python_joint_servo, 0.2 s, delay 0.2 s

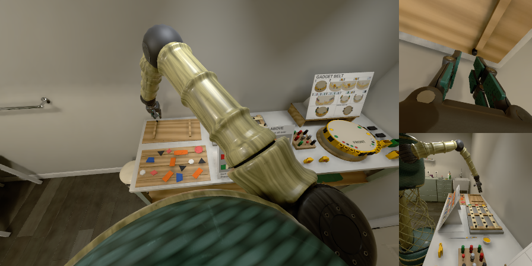R joints 109 -8 5 71 -33 -23 58, 967 -114 90, 34 -13 -93, 35 94 0, 28. Torso joints 824. Base. Head -27 50. Camera 119 -33 818, 58 -29 -76, -45 -89 0
arm.servo_j([1.911, -0.134, 0.087, 1.237, -0.579, -0.400, 1.011])
arm.gripper.move(0.028)
torso.move(0.824)
base.move(0.000, 0.000, 0.000)
head.move(-0.470, 0.868)

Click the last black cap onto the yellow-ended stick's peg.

arm.servo_j([1.880, -0.166, 0.089, 1.164, -0.557, -0.442, 1.029])
